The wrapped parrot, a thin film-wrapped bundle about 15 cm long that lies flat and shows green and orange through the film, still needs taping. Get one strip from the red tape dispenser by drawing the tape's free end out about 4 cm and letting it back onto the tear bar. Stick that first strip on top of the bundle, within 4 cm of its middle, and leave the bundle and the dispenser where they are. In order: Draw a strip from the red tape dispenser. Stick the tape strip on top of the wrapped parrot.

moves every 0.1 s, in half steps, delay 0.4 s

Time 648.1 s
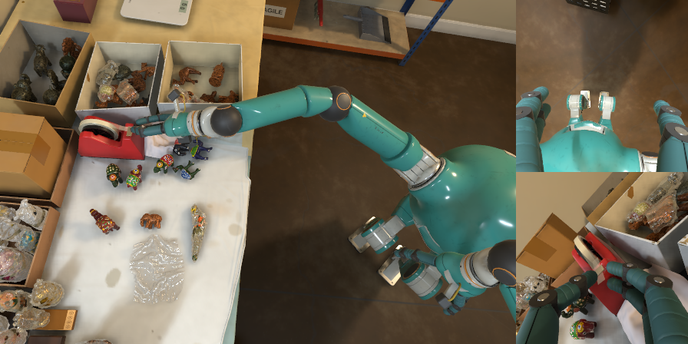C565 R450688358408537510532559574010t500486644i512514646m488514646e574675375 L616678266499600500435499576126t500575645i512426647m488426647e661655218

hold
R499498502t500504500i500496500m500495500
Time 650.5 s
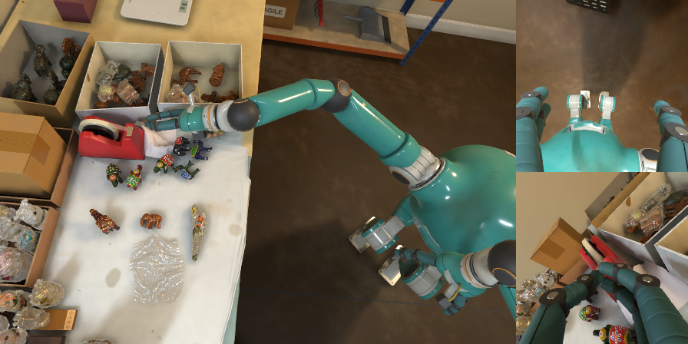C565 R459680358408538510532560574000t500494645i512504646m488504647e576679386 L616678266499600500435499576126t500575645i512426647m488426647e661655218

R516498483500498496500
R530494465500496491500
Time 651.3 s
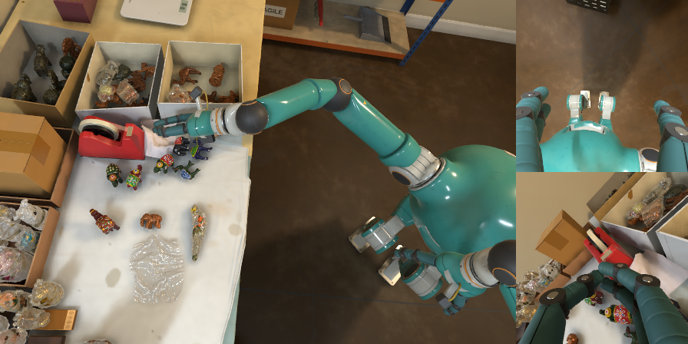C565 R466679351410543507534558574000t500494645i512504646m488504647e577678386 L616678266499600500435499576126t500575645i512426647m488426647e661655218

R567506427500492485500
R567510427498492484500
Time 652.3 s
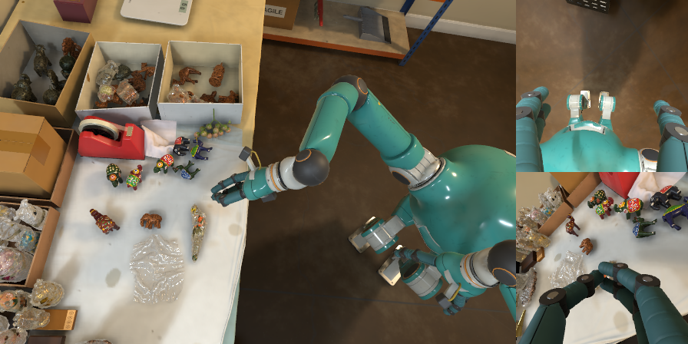C565 R502683312425566497540548578000t500494645i512504646m488504647e580664376 L616678266499600500435499576126t500575645i512426647m488426647e661655218

hold
hold
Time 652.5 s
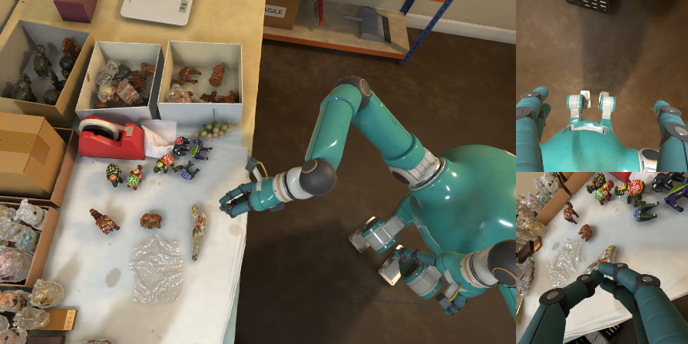C565 R506685307428569496540546579000t500494645i512504646m488504647e580663374 L616678266499600500435499576126t500575645i512426647m488426647e661655218

R492508494499500506500
R481516488499502513500
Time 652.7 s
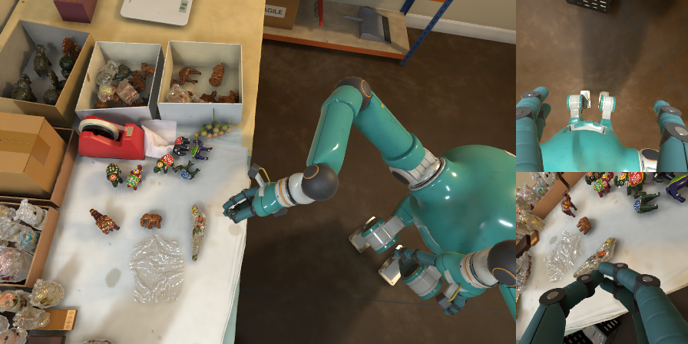C565 R508687305429571496541545579000t500494645i512504646m488504647e581662373 L616678266499600500435499576126t500575645i512426647m488426647e661655218

R474524484499502517500
R470528483497502521500
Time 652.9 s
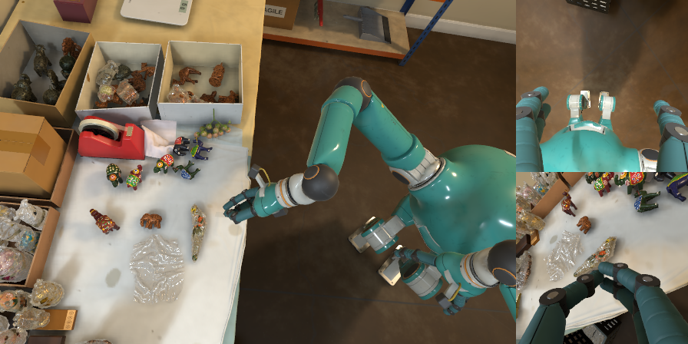C565 R508687305429571496540545579000t500494645i512504646m488504647e581662373 L616678266499600500435499576126t500575645i512426647m488426647e661655218

R470530483497502521500
R470530483499502522500
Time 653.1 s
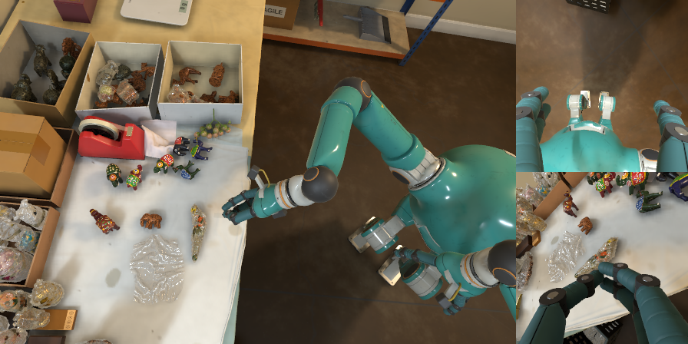C565 R507688304427568496539547579000t500494645i512504646m488504647e580662373 L616678266499600500435499576126t500575645i512426647m488426647e661655218

R473532482500502520500
R474534484499500517500
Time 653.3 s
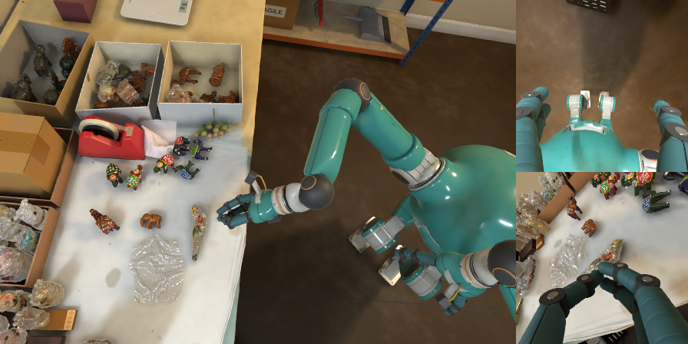C565 R504690302423563496537550579000t500494645i512504646m488504647e580662372 L616678266499600500435499576126t500575645i512426647m488426647e661655218

R479530489499500513500
R485524494499500508500
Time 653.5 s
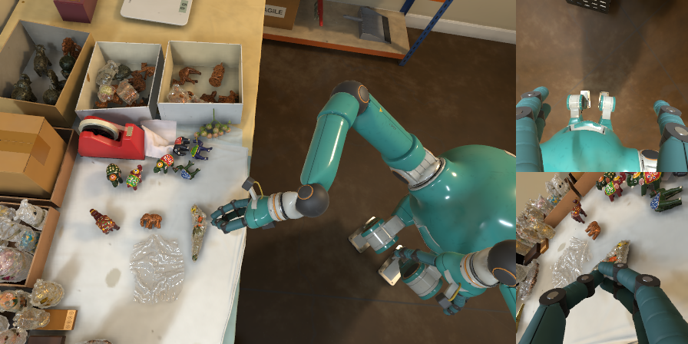C565 R500694301418557497534553578000t500494645i512504646m488504647e579663371 L616678266499600500435499576126t500575645i512426647m488426647e661655218

R493516497499500506500
R496512500
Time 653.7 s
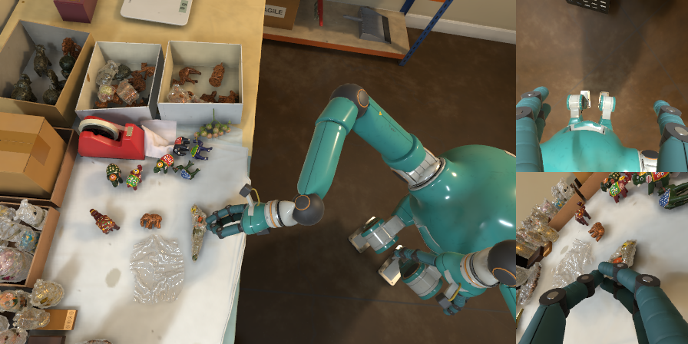C565 R497697299414551497530555578000t500494645i512504646m488504647e579663368 L616678266499600500435499576126t500575645i512426647m488426647e661655218

R498508499
hold
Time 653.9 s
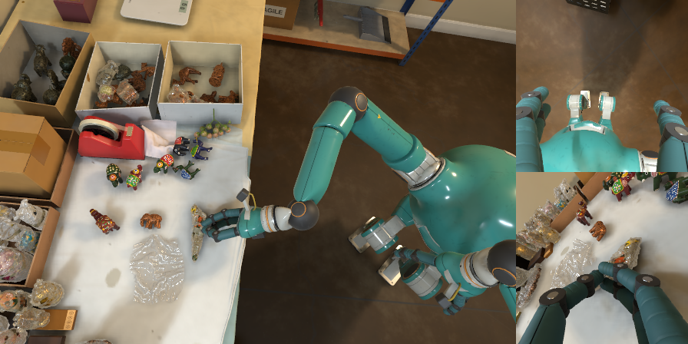C565 R495700297412547497528557578000t500494645i512504646m488504647e578663367 L616678266499600500435499576126t500575645i512426647m488426647e661655218

hold
hold
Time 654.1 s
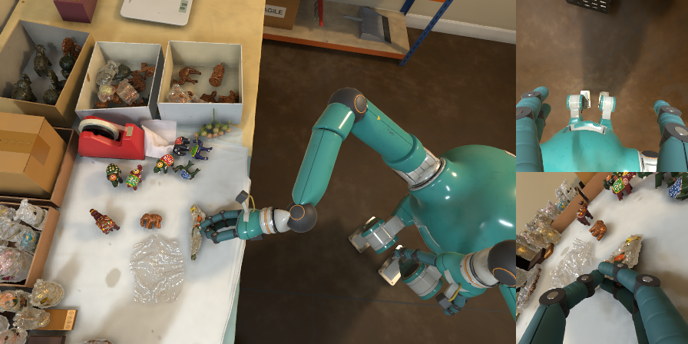C565 R494701297411545497527557578000t500494645i512504646m488503647e577664366 L616678266499600500435499576126t500575645i512426647m488426647e661655218

Rt500502499i500499499m500499499
R498500499t500501500i500499500m500499500
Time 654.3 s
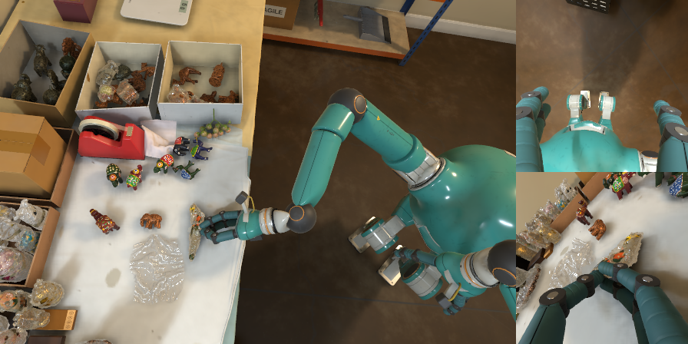C565 R494702297411545497527557578000t500494645i512504646m488503647e577664366 L616678266499600500435499576126t500575645i512426647m488426647e661655218

Rt500498500i500502500m500502500
Rt500497500i500503500m500503500
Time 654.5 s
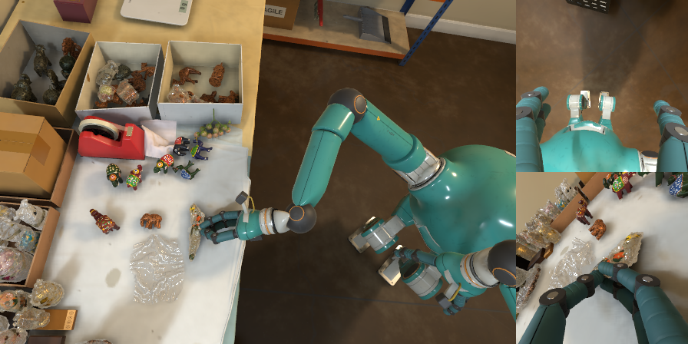C565 R494702297411545497527557578000t500494645i512504646m488503647e577664366 L616678266499600500435499576126t500575645i512426647m488426647e661655218

Rt500496500i500505500m500504500
Rt500491500i500509500m500510500
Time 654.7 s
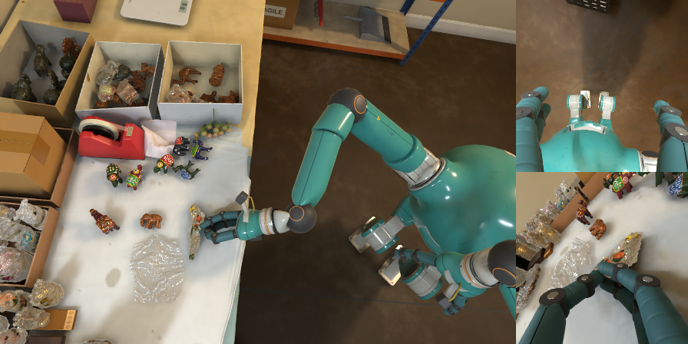C565 R494702297411545497527557578000t500494645i512504646m488504647e577664366 L616678266499600500435499576126t500575645i512426647m488426647e661655218

Rt500486500i500514500m500519499
Rt500489500i500512500m500519499
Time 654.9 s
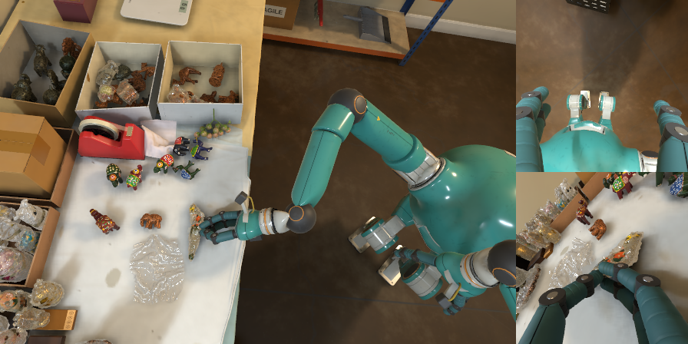C565 R494702297411545497527557578000t500493645i512505646m488505647e577664365 L616678266499600500435499576126t500575645i512426647m488426647e661655218

Rt500494500m500510500
Ri500507501m500502501
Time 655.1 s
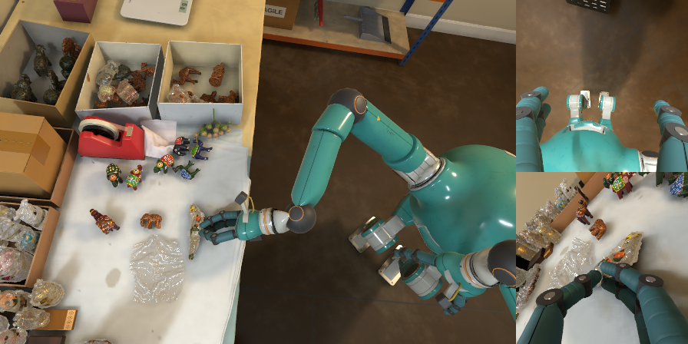C565 R494702297411545497527557578000t500490645i512507646m488506647e577664365 L616678266499600500435499576126t500575645i512426647m488426647e661655218

Ri500506501
R500502500
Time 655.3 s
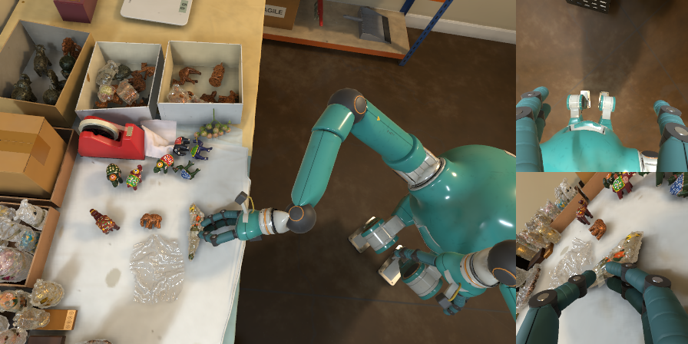C565 R494702297411545497527557578017t500481645i512514646m488517646e577664365 L616678266499600500435499576126t500575645i512426647m488426647e661655218

R501500498i500506502
R502500496i500506502
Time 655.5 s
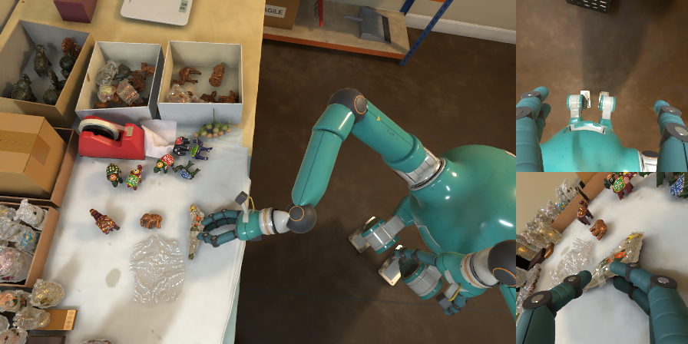C565 R494701297411545497526557578025t500478646i512518646m488522646e577664365 L616678266499600500435499576126t500575645i512426647m488426647e661655218

R506498496m500499500
R511500496
R515498496i500502501
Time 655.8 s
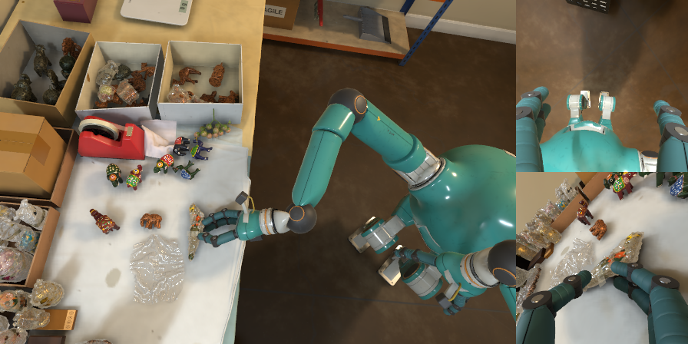C565 R494701297411545497527557578025t500478646i512519646m488522647e577664365 L616678266499600500435499576126t500575645i512426647m488426647e661655218

R519494495i500498500e498502504
R515486496510496498500i500497499
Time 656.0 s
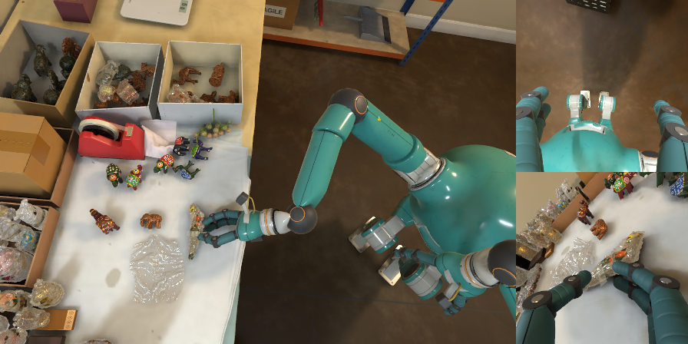C565 R495701296411545497527557578026t500478646i512521647m488522647e577664365 L616678266499600500435499576126t500575645i512426647m488426647e661655218

R501476494528484495500i500497499
R482472490544476493500
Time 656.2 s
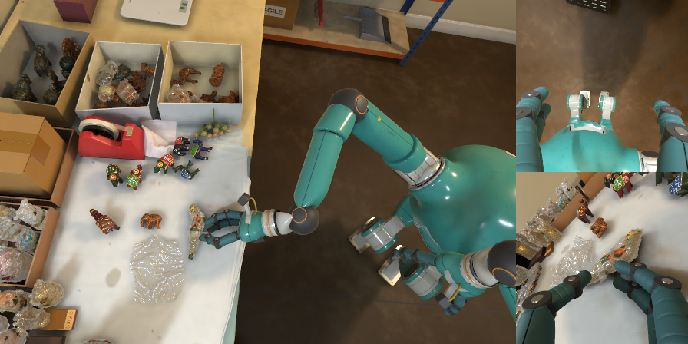C565 R496701296411545497527557578027t500478646i512524647m488521647e577663365 L616678266499600500435499576126t500575645i512426647m488426647e661655218

R471476487547474492500
R463488484545474491500e495502467
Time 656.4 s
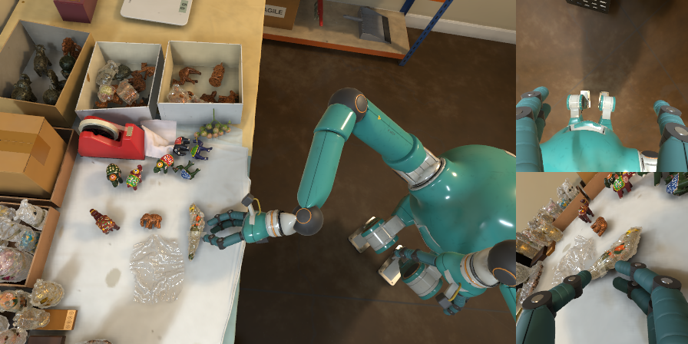C565 R498700295411546497526557578027t500478646i512524648m488521647e577663366 L616678267499600500435499576126t500575645i512426647m488426647e661655218

R461500485543474492500e488514468
R465512489533478495500e487516475
